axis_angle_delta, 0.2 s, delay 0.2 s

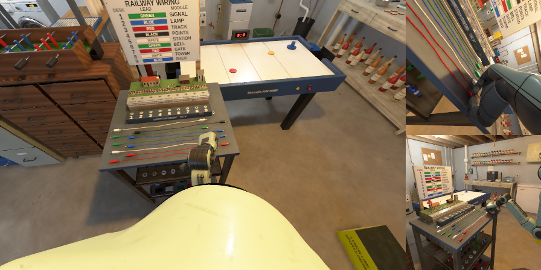R 486 46 4, 22 -35 -91, 94 33 10, 0, tips 22 41 128, 25 68 130, 8 52 85, -13 49 76. Base. Camera 101 15 668, 57 12 -81, 20 -98 0

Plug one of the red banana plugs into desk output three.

position: -1.9 0.3 0.1; thumb: 0.2 1.5 -0.8; index: 0.3 -1.4 -0.8; middle: 0.0 0.0 -0.6; ring: 0.0 0.0 -0.4
base: 0.0 0.0 0.0
